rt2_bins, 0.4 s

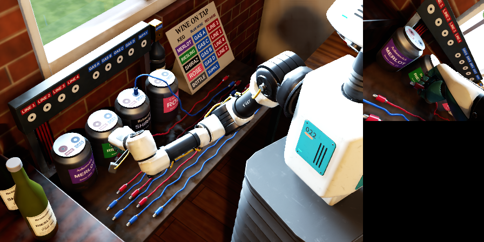R 317 -518 158, -17 -24 -95, 28 -94 19, 8, tips 16 36 125, 23 60 127, 3 58 126, -12 51 121, -28 53 109. Base. Camera 608 303 1187, -38 -58 -72, -85 53 1

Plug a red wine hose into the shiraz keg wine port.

0 109 99 160 95 172 137 255 128 128 128 128 128 128 128 128 128 128 128 128 128 127 128 128 128 128
